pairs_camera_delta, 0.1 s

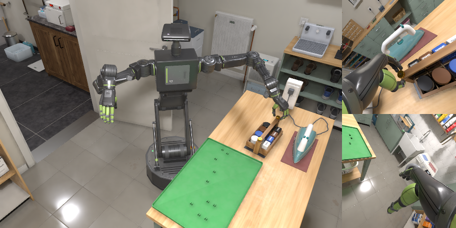R -300 0 1412, -1 77 64, -4 64 -77, 96, tips 15 -12 123, 21 106 124, 4 106 125, -13 107 122, -28 104 102. L 689 14 1745, -1 78 63, -78 -40 48, 31, tips 15 -24 124, 24 -70 126, 6 -70 126, -10 -40 66, -22 -39 59. Base. Camera 1256, 0 -77 -64

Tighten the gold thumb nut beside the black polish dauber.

R: position x=+0 y=+0 z=+0 thumb thumb_x=+0 thumb_y=+0 thumb_z=+0 | L: position x=+0 y=+1 z=-1 rotation rx=+0.1 ry=-19.2 rz=-15.3 grip=+1 thumb thumb_x=+0 thumb_y=+0 thumb_z=+0 index index_x=+0 index_y=+1 index_z=+0 middle middle_x=+0 middle_y=+0 middle_z=+0 little little_x=+0 little_y=+0 little_z=+1 | base forward=+0 left=+0 turn_left=+0.0
